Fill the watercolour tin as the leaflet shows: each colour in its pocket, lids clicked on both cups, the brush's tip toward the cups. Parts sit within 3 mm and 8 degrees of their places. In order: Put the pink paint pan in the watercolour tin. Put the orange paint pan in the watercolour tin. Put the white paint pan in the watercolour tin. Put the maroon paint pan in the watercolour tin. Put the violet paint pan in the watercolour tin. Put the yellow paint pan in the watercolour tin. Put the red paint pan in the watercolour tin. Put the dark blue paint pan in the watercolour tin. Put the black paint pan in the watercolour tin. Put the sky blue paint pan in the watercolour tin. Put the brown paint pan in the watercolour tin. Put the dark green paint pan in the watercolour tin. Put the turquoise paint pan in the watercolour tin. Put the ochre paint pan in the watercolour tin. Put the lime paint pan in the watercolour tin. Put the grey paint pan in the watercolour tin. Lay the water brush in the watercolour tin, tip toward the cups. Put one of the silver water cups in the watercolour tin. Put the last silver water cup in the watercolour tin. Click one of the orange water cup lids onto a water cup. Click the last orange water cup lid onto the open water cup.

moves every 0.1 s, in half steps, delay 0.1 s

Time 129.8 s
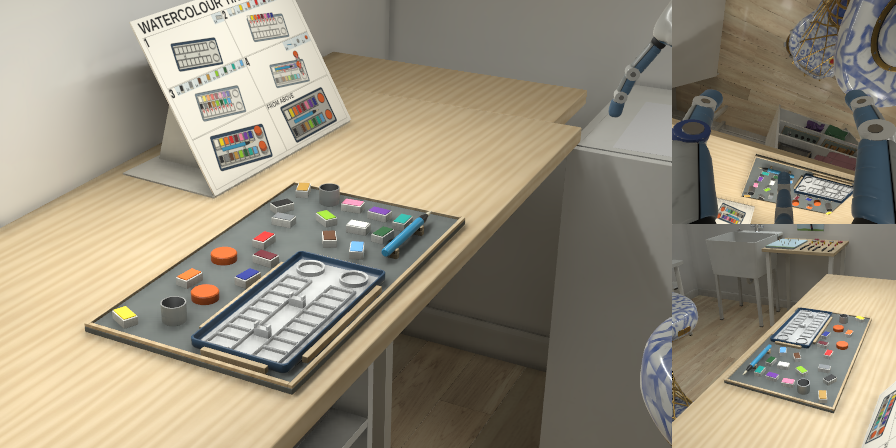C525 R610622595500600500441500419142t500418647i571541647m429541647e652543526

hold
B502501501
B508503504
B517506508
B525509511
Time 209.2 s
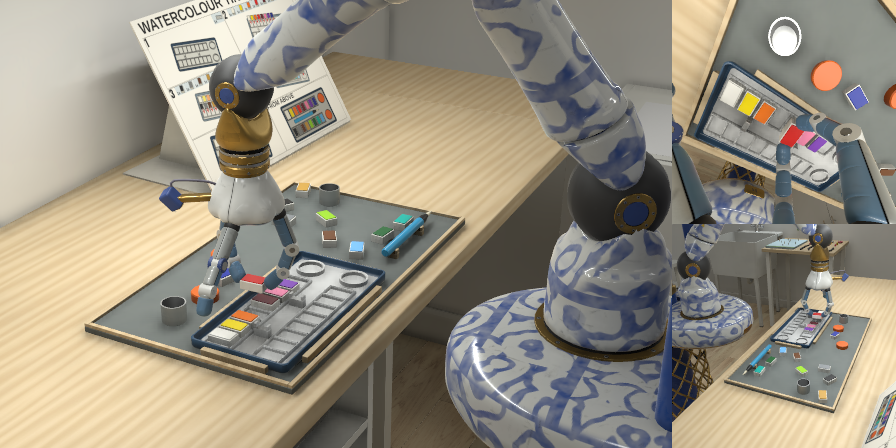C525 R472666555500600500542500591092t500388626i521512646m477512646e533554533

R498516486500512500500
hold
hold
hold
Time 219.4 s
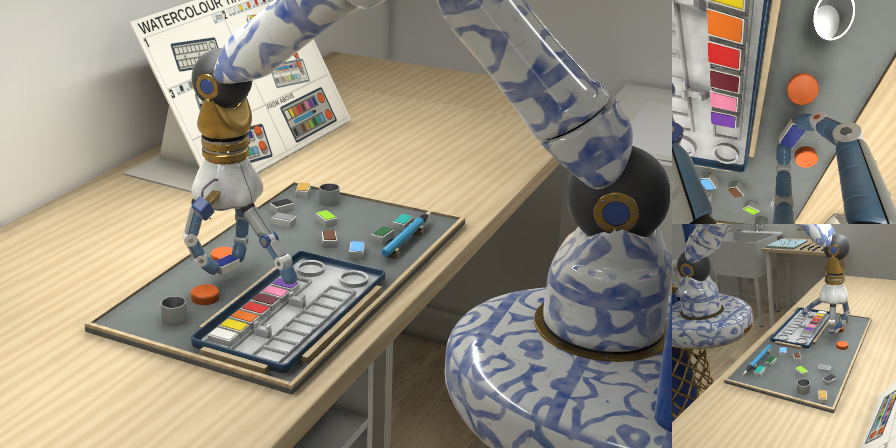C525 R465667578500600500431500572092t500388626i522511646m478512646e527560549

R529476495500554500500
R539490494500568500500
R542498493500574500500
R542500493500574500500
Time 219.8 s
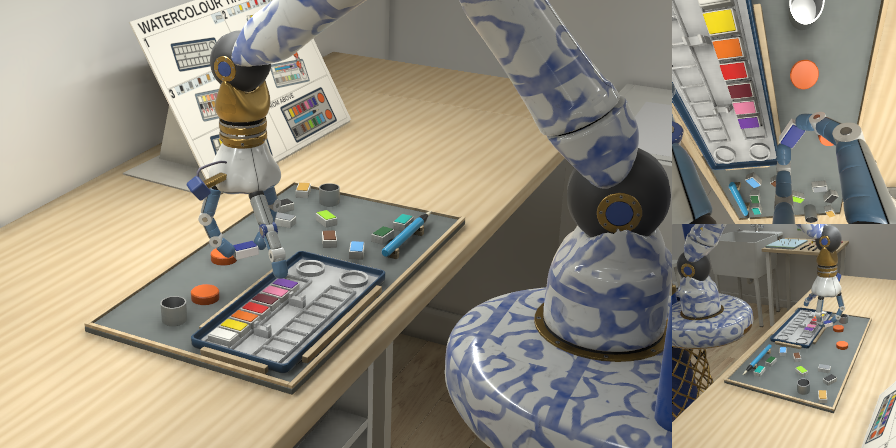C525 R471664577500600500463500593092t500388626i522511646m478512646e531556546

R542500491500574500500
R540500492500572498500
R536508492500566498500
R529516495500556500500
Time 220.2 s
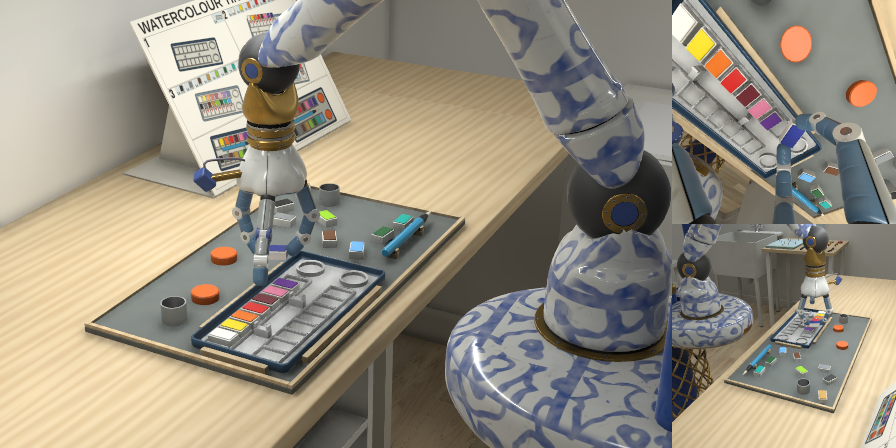C525 R480664575500600500520500598092t500388626i522511646m478512646e536552541

R523522498500540500500
R517522497500526498500
R509516497500514498500
hold
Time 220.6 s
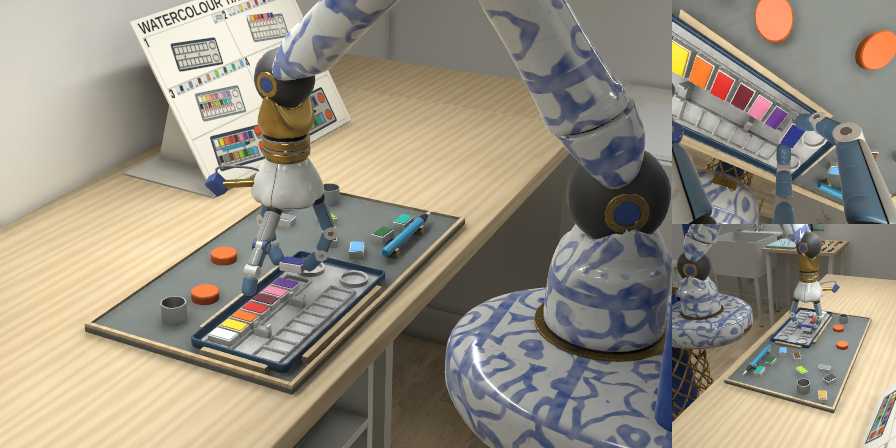C525 R484668574500600500540500592092t500388626i522511646m478512646e536552541

hold
R500500500
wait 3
R500502502500504500500
R498506502500510500500
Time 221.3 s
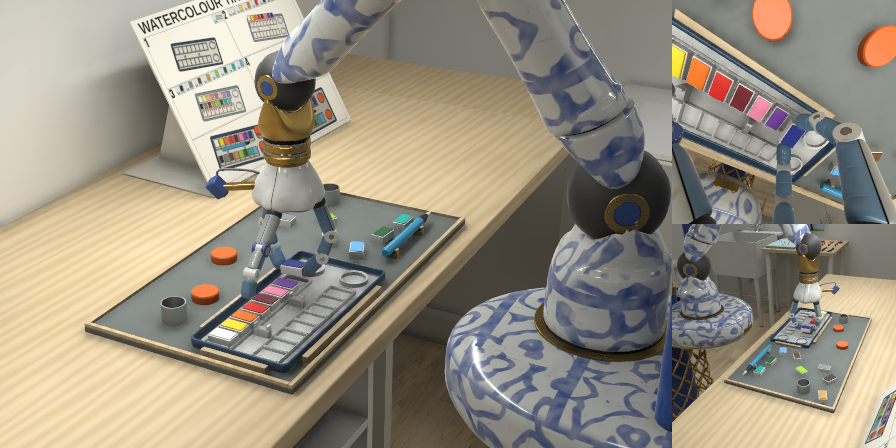C525 R484669574500600500541500591092t500388626i522511646m478512646e535553540

R498510502500514500500
R498510500
R500510500
R500510500
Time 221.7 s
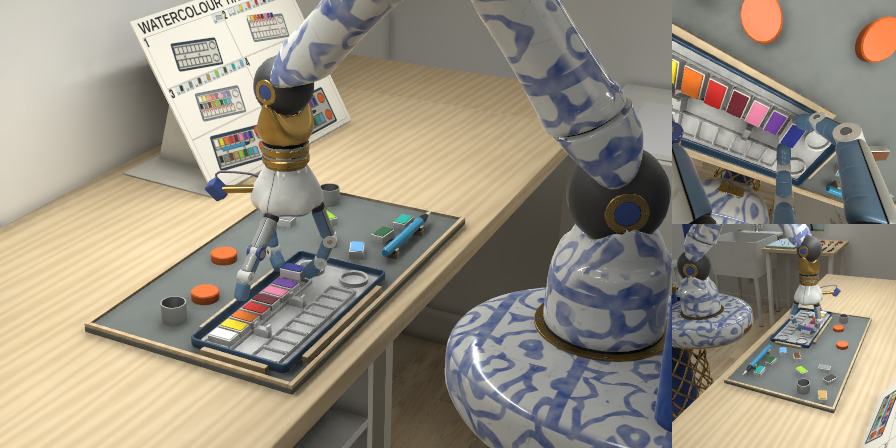C525 R483671574500600500548500588092t500388626i522511646m478512646e534554540

hold
R500502500
hold
hold
R500500500i505503500m490506500
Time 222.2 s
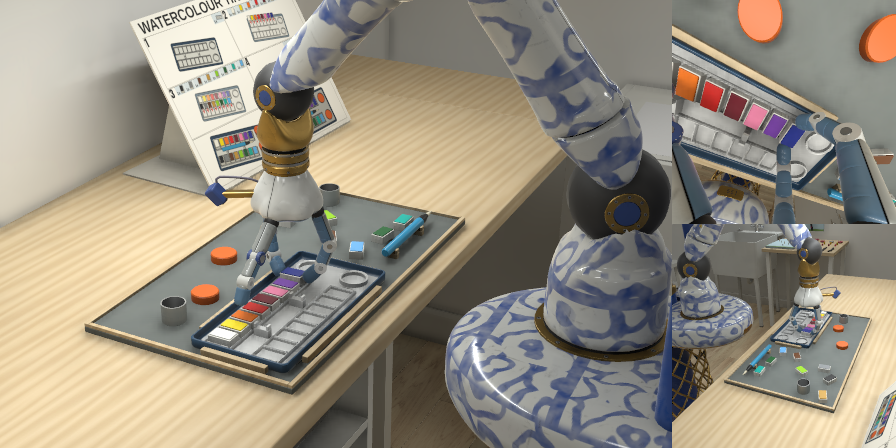C525 R483672574500600500547500588092t500388626i522511646m478512646e533554541

Ri507504500m491505499
Ri510505500m492505498
Ri503502500m494503500
Ri499500501m499501501
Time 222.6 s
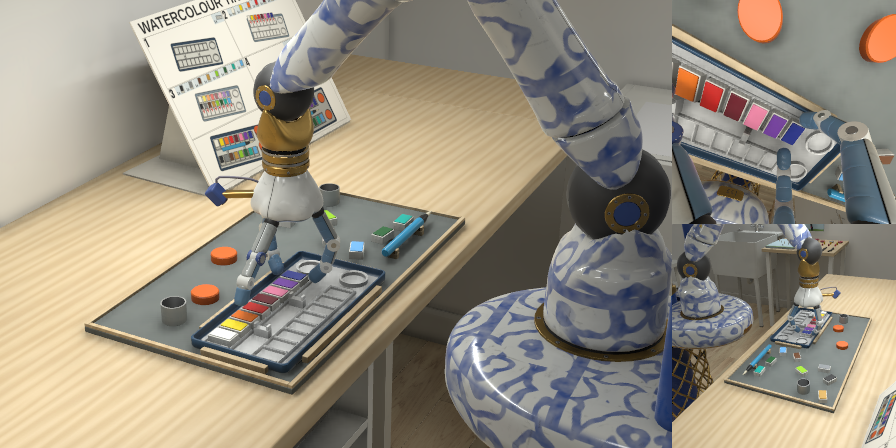C525 R483672574500600500547500588102t500388626i527514646m470517645e533554541

Ri496499502m501499502
Ri494498502
Ri494497501
Ri498499500
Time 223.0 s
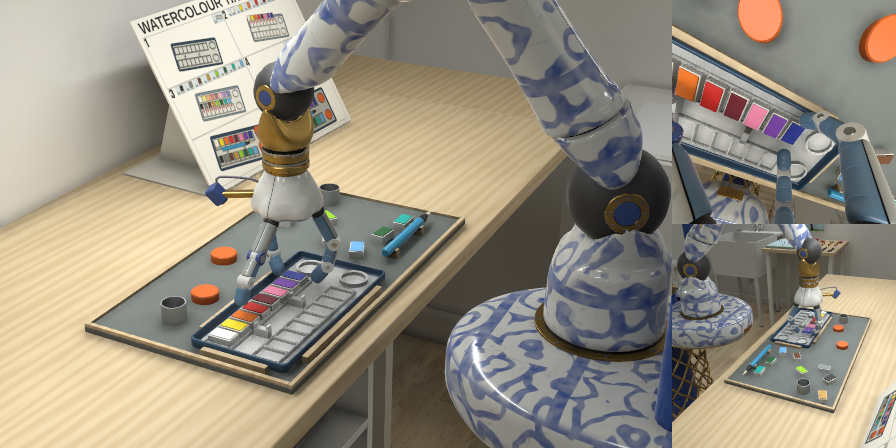C525 R483672574500600500547500588101t500388626i524514648m469517646e533554541

Ri501500499m501500500
Ri504502498
hold
R500496500i502501499
R500476500
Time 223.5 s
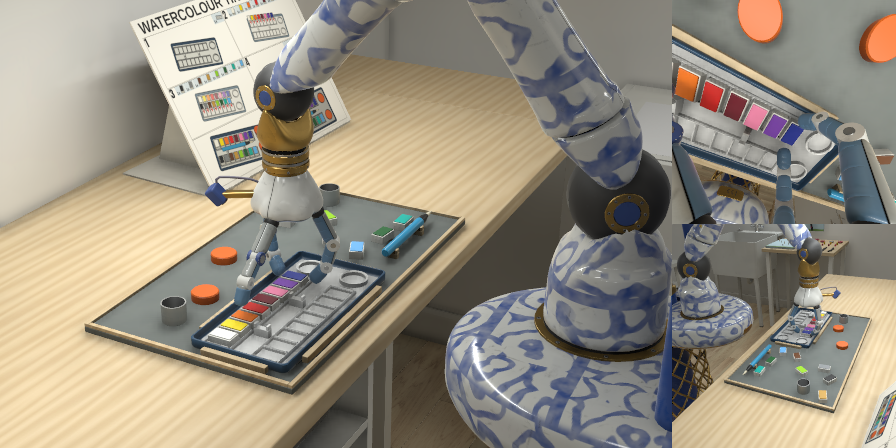C525 R483672574500600500547500588100t500388626i524514646m470517646e533554541

R501458504
R499458528500486500500i500500501
R496470558500470500500
R495486592500454500500
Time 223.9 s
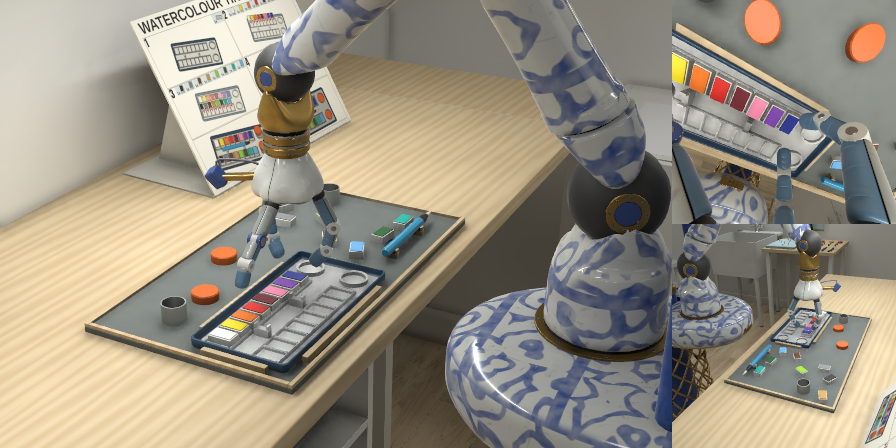C525 R483665576500600500544500590101t500388626i525514646m470517646e536552541

R495496617500442500500
R493500627500436500500
R493500629500436500500
R493498629500436500500
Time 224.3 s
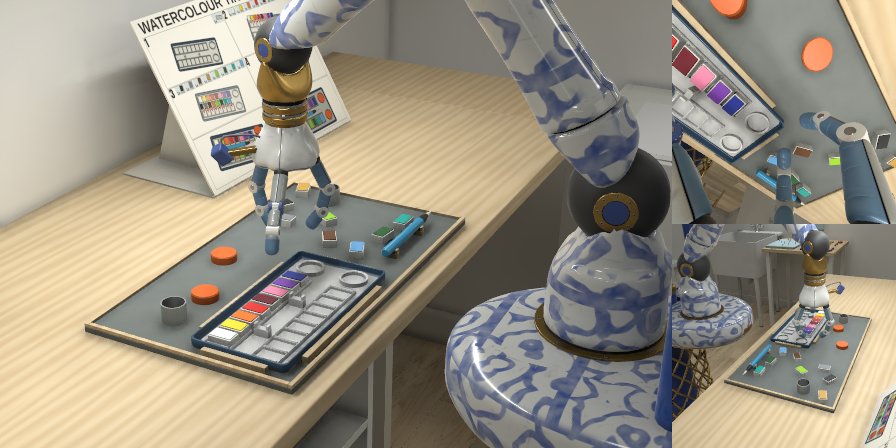C525 R482664598500600500507500600101t500388626i525514647m470517646e532556553

R493500627502436500500
R494504612502442500500
R495508594502452500500
R495512568500464502500
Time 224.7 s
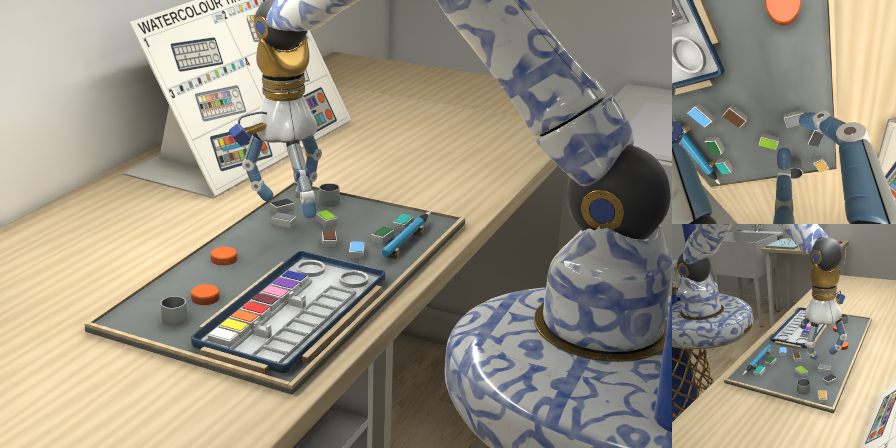C525 R480664624501600500463501593101t500388626i525514647m470517646e529566569

R496514546502476502500
R498510524502488500500
R499504508502496500500
hold
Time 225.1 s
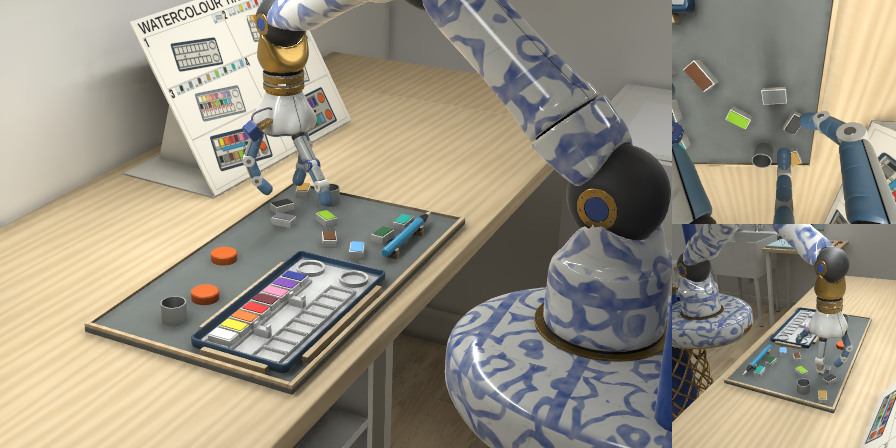C525 R479666635501600500445501584101t500388626i525514647m470517646e528573578

hold
hold
hold
R500510502
R500522502500498500500
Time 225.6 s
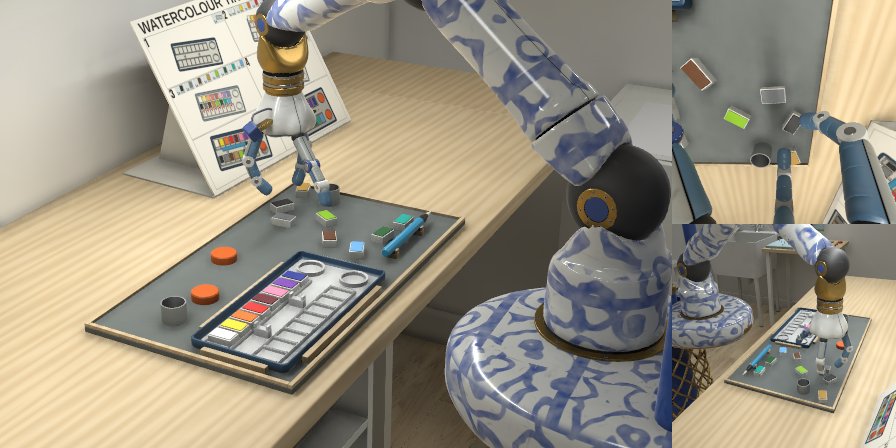C525 R479667635500600500446500584101t500388626i525514647m470517646e528572577

R500530502
R500530502
R500524502
R500514500
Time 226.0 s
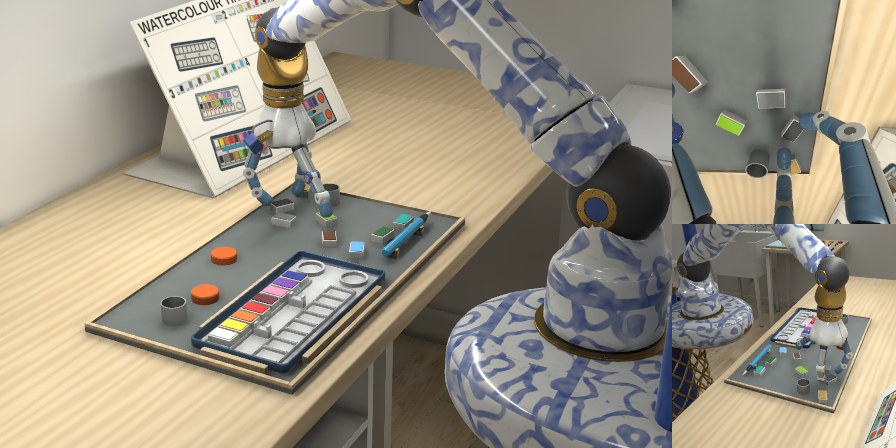C525 R479673636500600500445500583101t500388626i525514647m470517646e526575579

R500506498
R500502500
hold
hold
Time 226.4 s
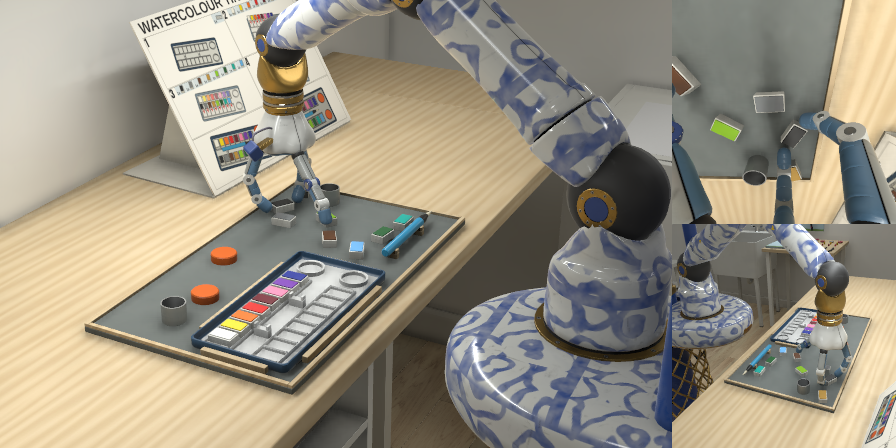C525 R479674636500600500445500583101t500388626i525514647m470517646e526575579

Ri496498500m508495500
hold
hold
Rm503498500
Ri498499499m504498500
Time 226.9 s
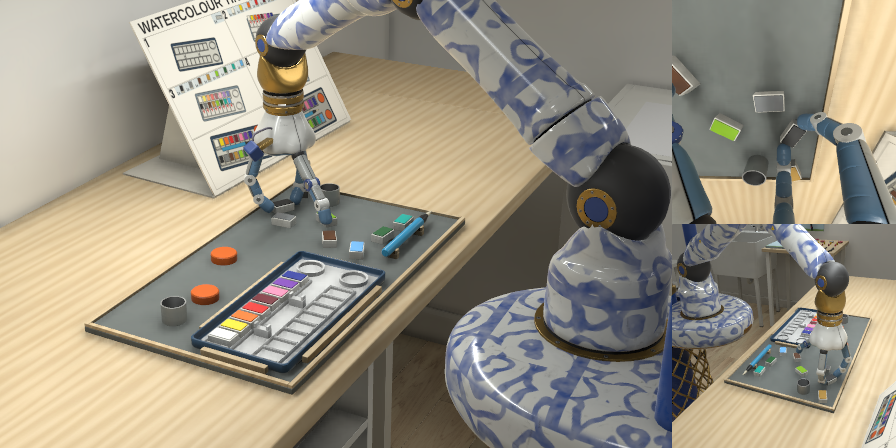C525 R479674636500600500445500583094t500388626i522513647m477513647e526576579

Ri497499499m506498500
Ri496499498m508497499
Ri495499498m508498499
Ri494499497m508498497
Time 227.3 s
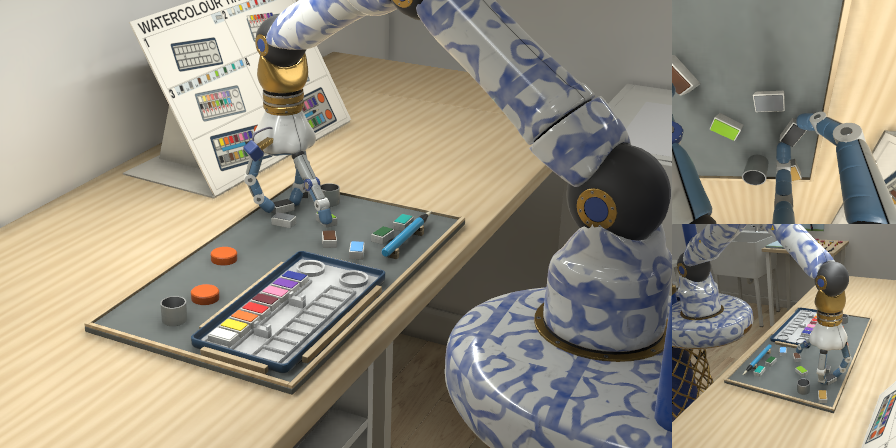C525 R479674636500600500445500583092t500388626i523512647m478512647e526575579

Ri493499497m508499497
hold
hold
R500476500
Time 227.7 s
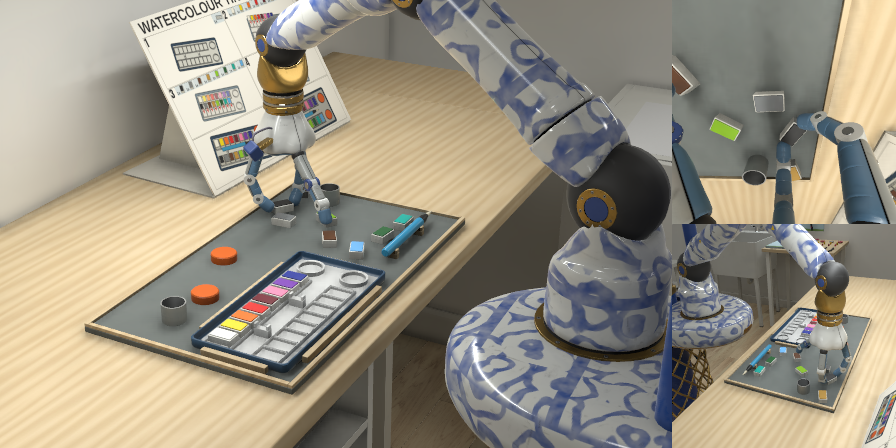C525 R479674636500600500445500583092t500388626i523512646m479511647e526575579

R501454496
R500448474500508500500
R499458445500516500500
R498476413500524500500
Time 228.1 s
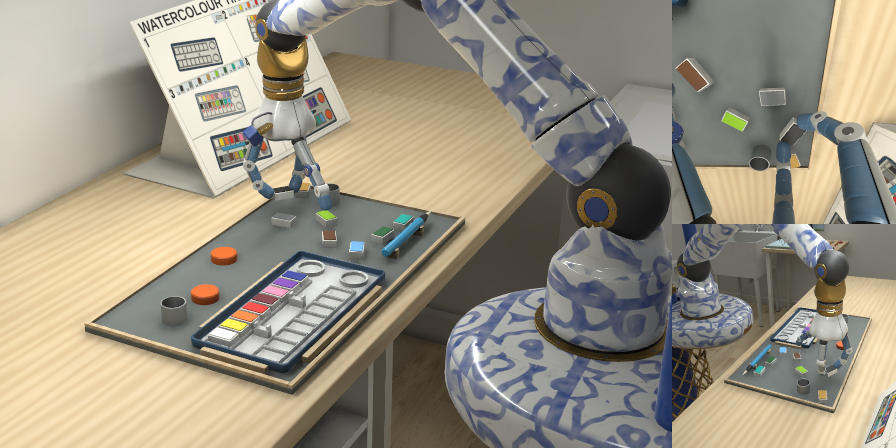C525 R479667634500600500446500584092t500388626i523512646m479511647e528572577

R499490392500530500500
R499498380498532500500e506456424
R497500380498534500500
R497500380498534500500
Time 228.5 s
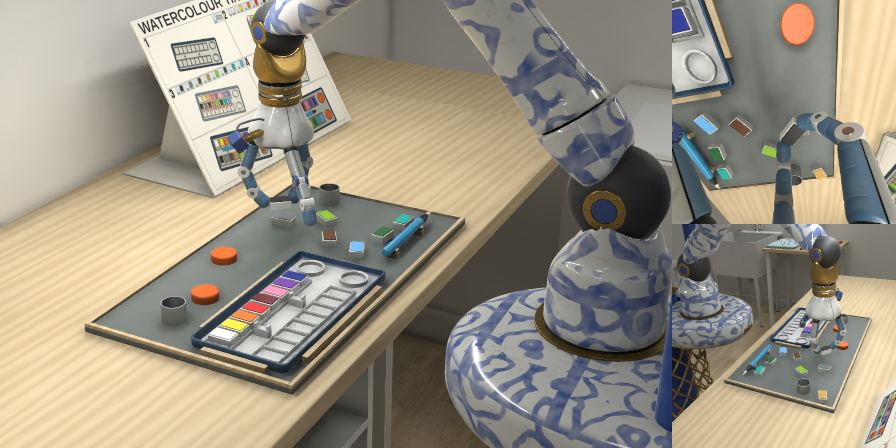C525 R479664613500600501464499593092t500388626i523512646m479511647e530562562

R497500380498532500500
R497498380498532498500
R497500380498534498500
R497500380500534500500
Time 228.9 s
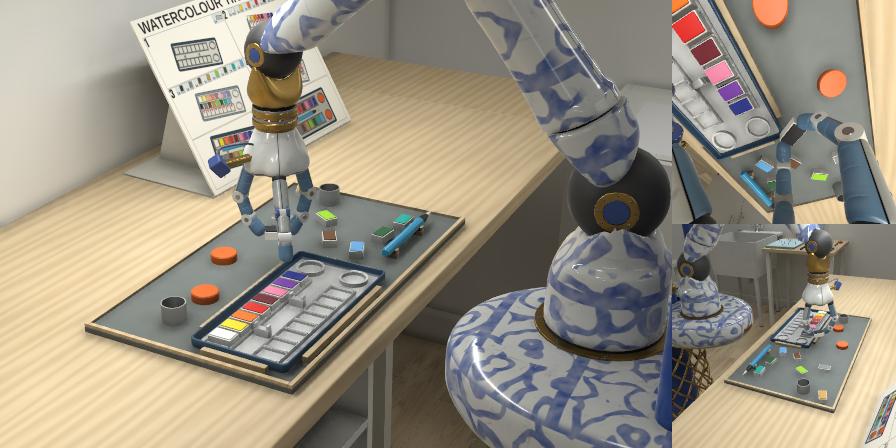C525 R478664588500600500488500599092t500388626i523512646m479511647e533555548

R499500380500532500500
R497498380498532500500
R497500382498534500500
R497500382498534500500
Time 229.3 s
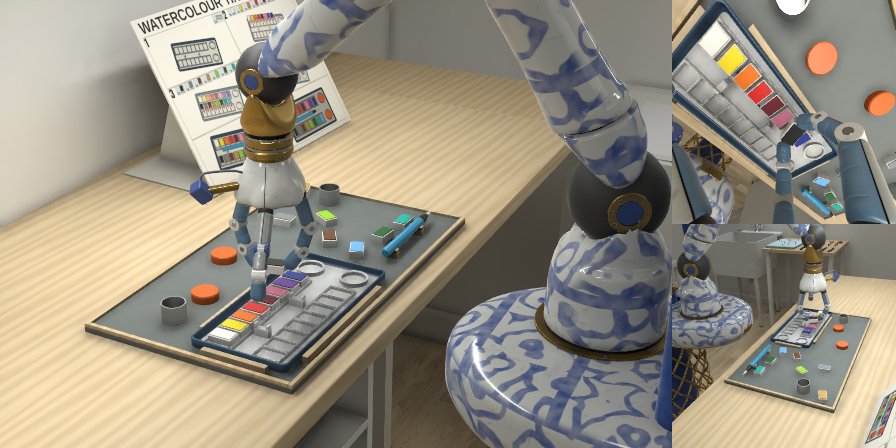C525 R478664563500600501512499599092t500388626i523512646m479511647e538551537

R499500382498532500500
R497506394498528500500
R499514411500524500500
R499522435500518500500
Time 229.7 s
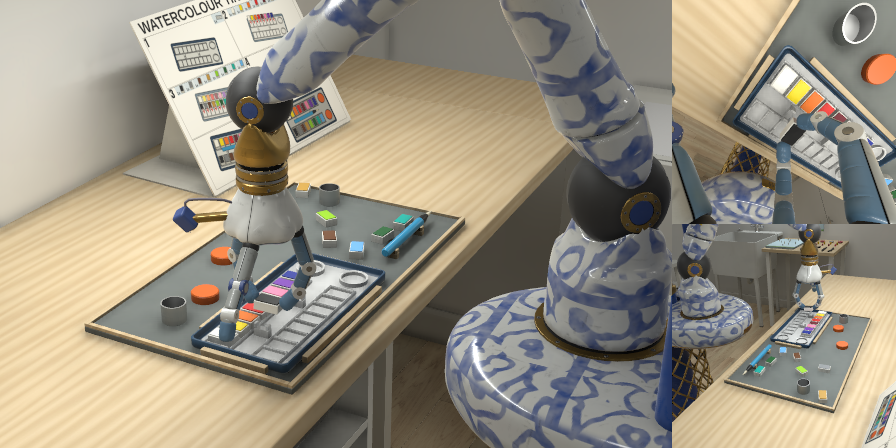C525 R478665537500600500536500593092t500388626i523512646m479511647e540550526

R499522457498512500500
R500516478498508500500
hold
hold
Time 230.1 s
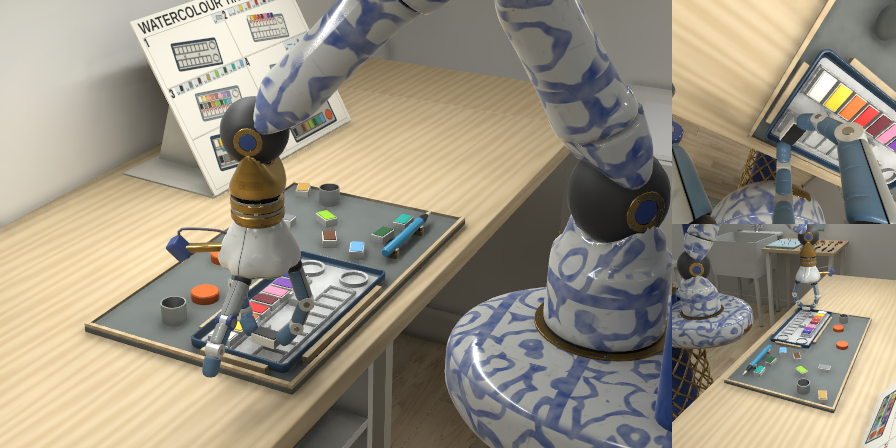C525 R478669529500600500544500590092t500388626i523512646m479511647e538552523

hold
hold
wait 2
R500502500500498500500
R502506498500494500500
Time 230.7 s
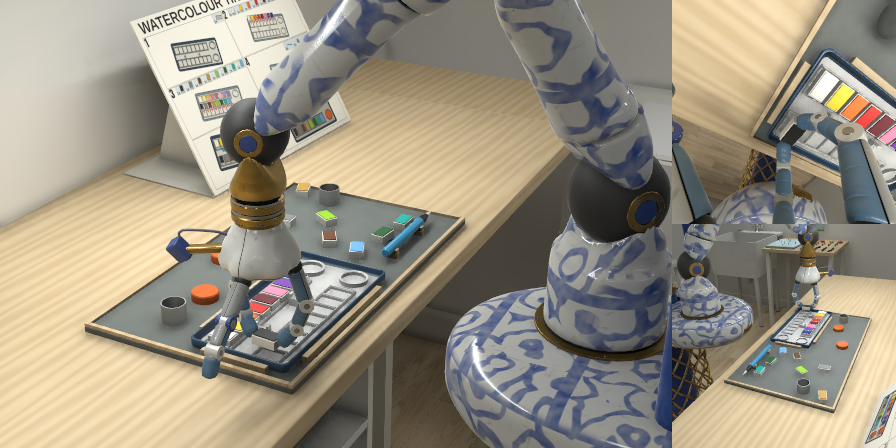C525 R478669529500600500544500590092t500388626i523512646m479511647e538552523

R504510499500494500500
R504510499
R502510500
R500510500
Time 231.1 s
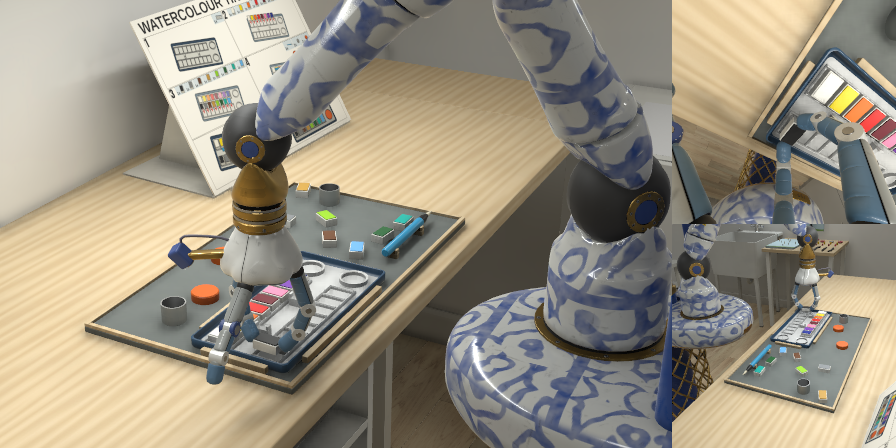C525 R478671528500600500541500591092t500388626i523512646m479511647e538552523

R500508500
hold
hold
hold
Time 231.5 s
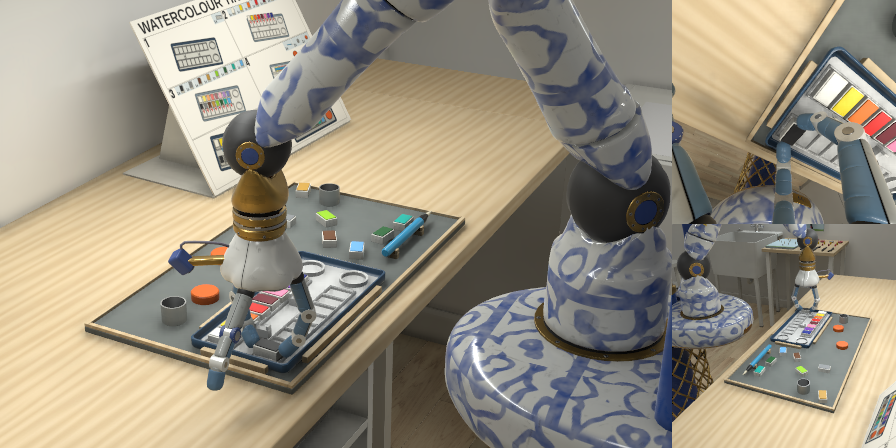C525 R478672528500600500541500591092t500388626i523512646m479511647e537553523

Ri510506500m495503500
Ri510506499m492505500
Ri509505499m490506500
Ri505503500m496502500
Ri500500501m501499500
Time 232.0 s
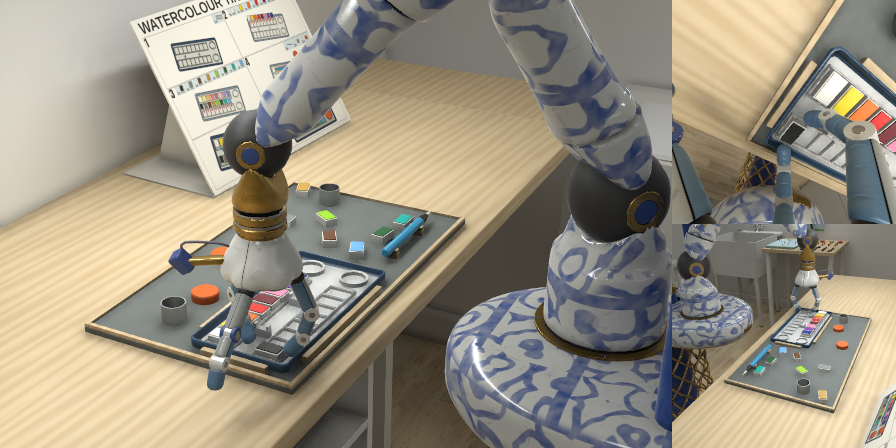C525 R478672528500600500541500591104t500388626i532517645m473516647e537552523

Ri497499501m505497500
Rm506496500
Rm503498500
Rm500501500
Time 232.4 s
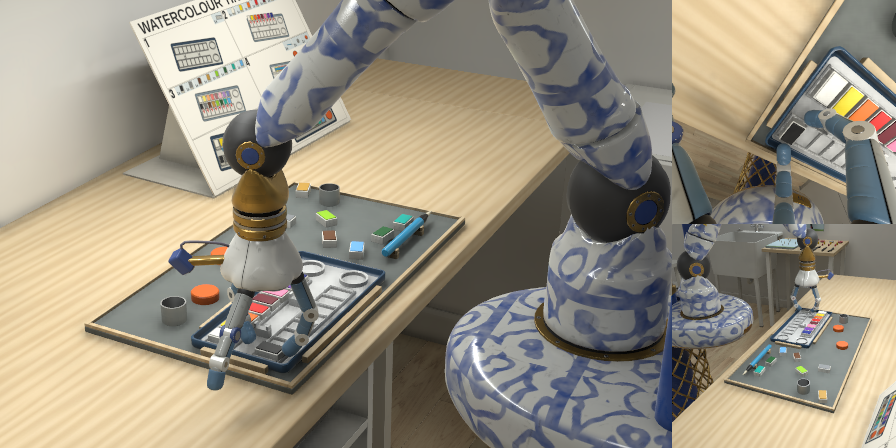C525 R478672528500600500541500591099t500388626i530517646m477513647e537552523

Rm498501500
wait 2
R500476500
R501456504500502500500
R512456528500514500500
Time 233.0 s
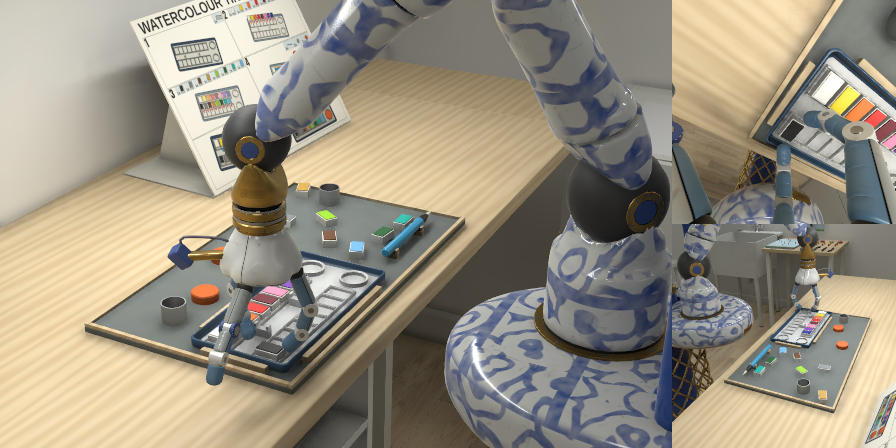C525 R478667529500600500541500591100t500388626i529517646m475514647e540551523

R521472556500528500500
R530486590500542500500
R536494613500554500500
R543500623500560498500
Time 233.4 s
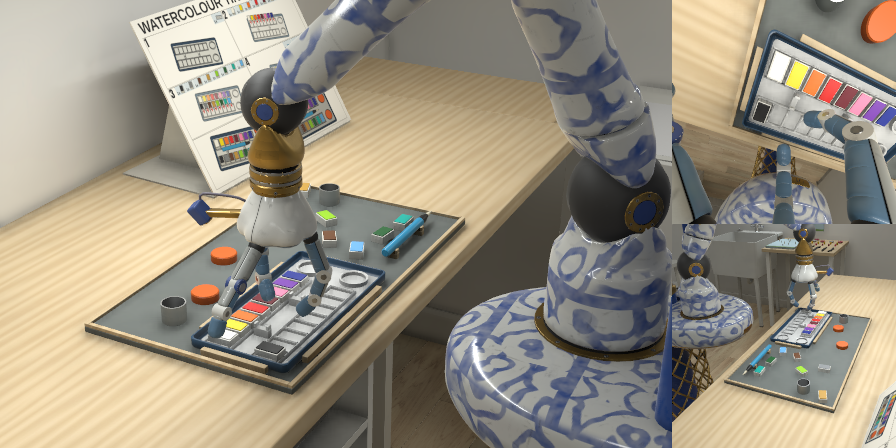C525 R484664546500600500565501576100t500388626i529517646m475514647e544548529

R542500625500562498500
R542500625502560500500
R542500625502560500500
R542500625502560498500
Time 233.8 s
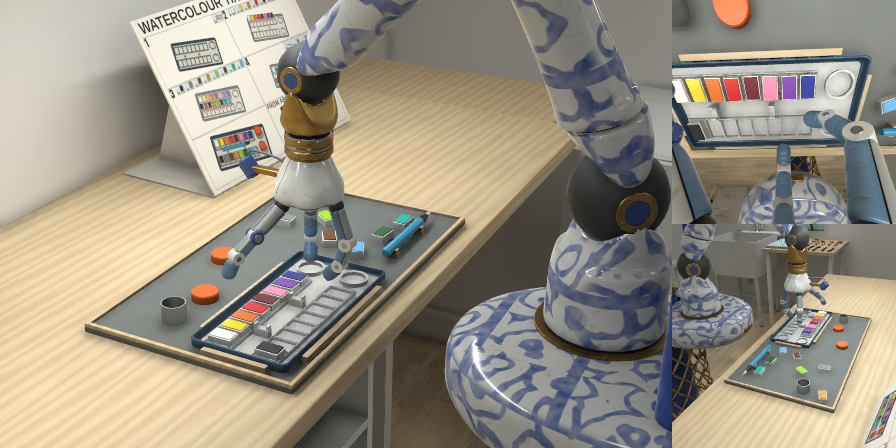C525 R492664568499600499589501546100t500388626i529517646m475514647e544548534

R541500622502560498500
R536504611502554498500
R533508595502546500500
R523512569502534500500
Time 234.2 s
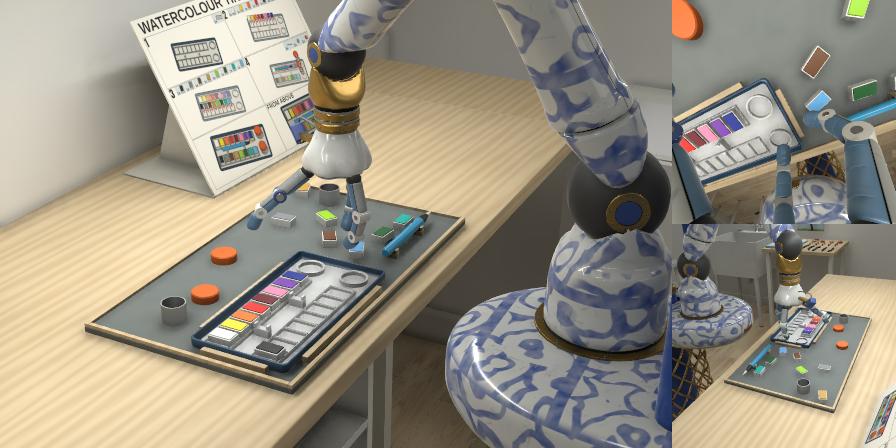C525 R500664593500600499600500506100t500388626i529517646m475514647e540550541

R515512545502522500500
R508508524
R503504509500504500500
hold
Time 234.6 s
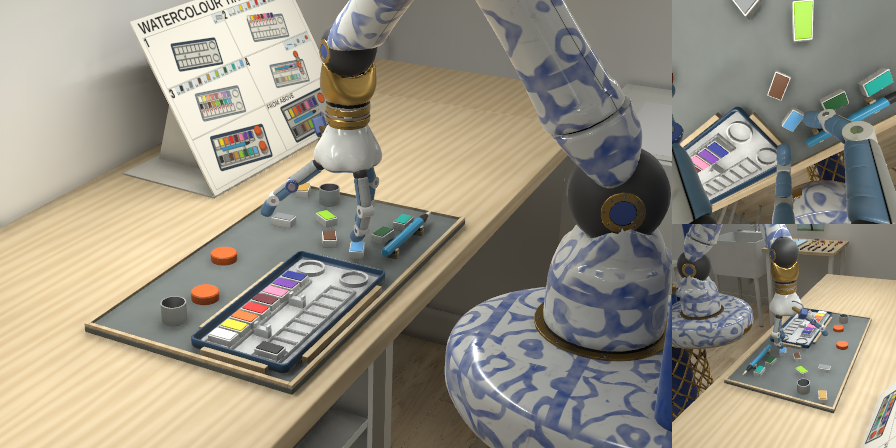C525 R502666601500600500600500493100t500388626i529517646m475514647e536553546

hold
hold
R498510502
R498522502
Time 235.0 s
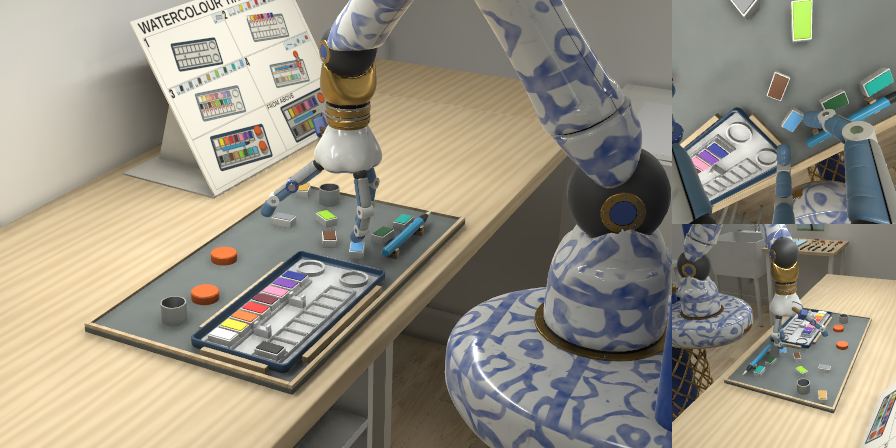C525 R502667601500600500600500492100t500388626i529517646m475514647e535553546

R498530502
R498530502
R500522502
R500514500
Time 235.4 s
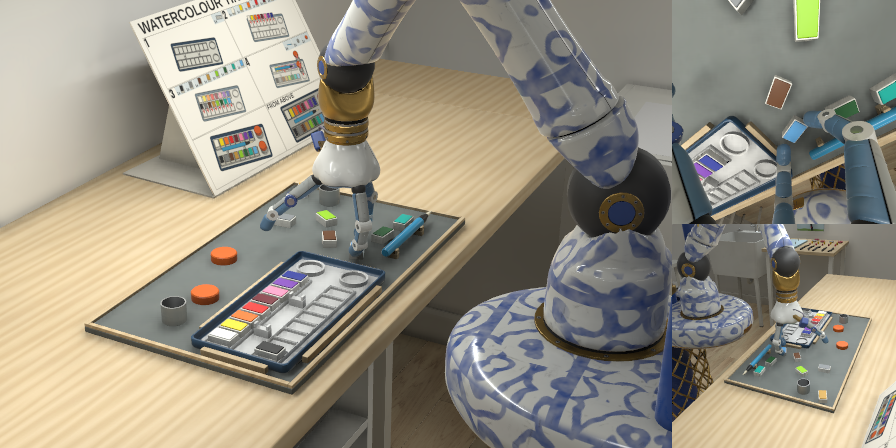C525 R502673601500600500600500492100t500388626i529517646m475514647e532556548

hold
hold
hold
Ri492496501m503499500
hold
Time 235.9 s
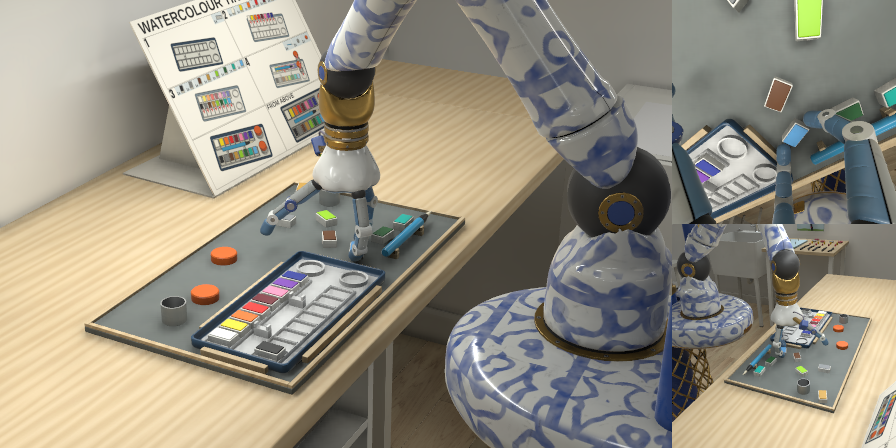C525 R502674601500600500600500492100t500388626i529517646m475514647e531556549

Ri493496500
hold
Ri496498499m502499499
Ri495498498m504498499
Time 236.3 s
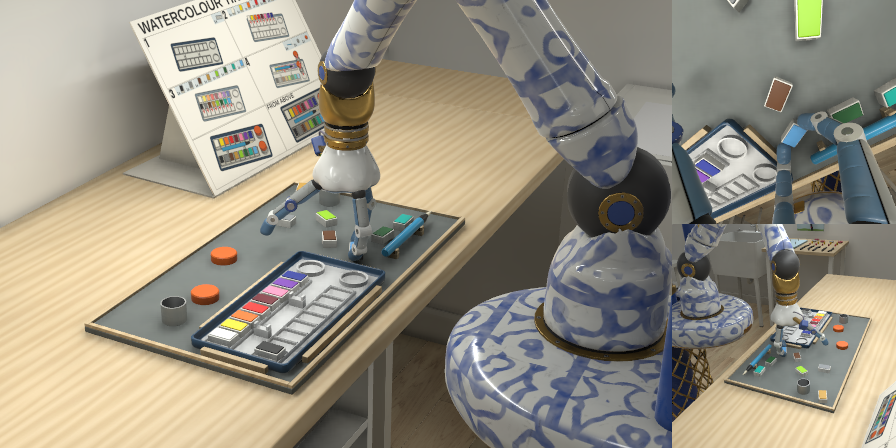C525 R502674601500600500600500492094t500388626i523513647m477513647e531556549

Ri493497498m505498499
Ri493498498m506498499
Ri493498498m507498498
Ri493500498m508499497
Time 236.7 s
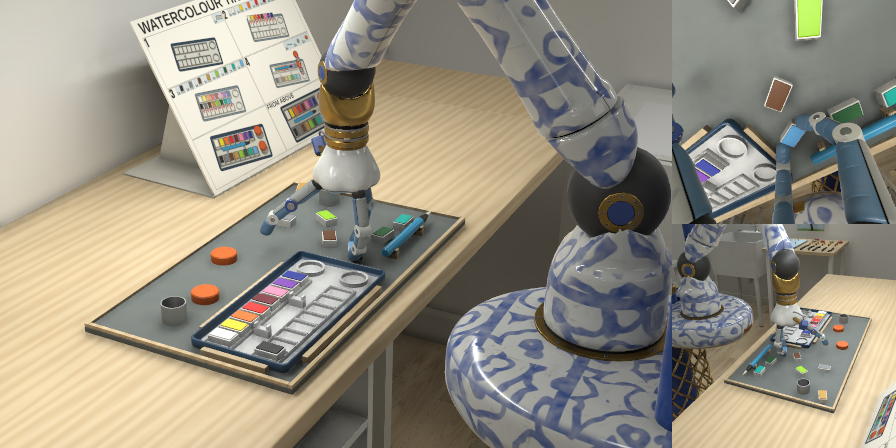C525 R502674601500600500600500492092t500388626i521511647m477512647e531556549

hold
hold
R500476500
R500454498500498500500
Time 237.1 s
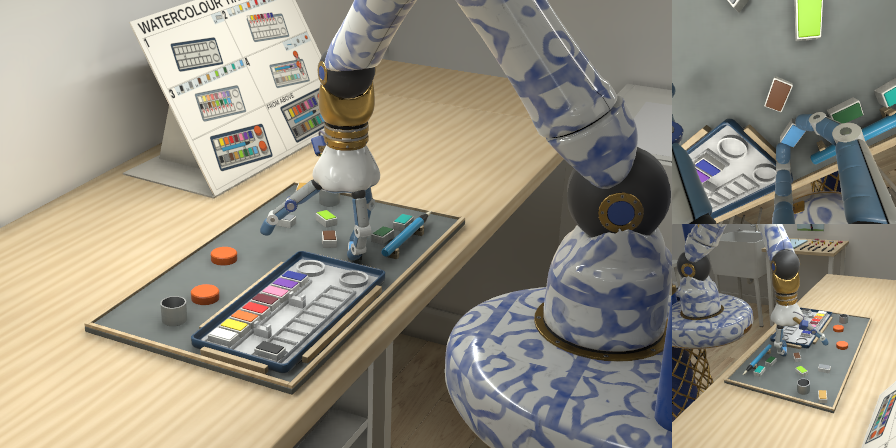C525 R502672601500600500600500492092t500388626i522512647m478512647e532556548

R499448484500486500500
R497460467500470500500
R492478448500452500500
R490492436500438500500
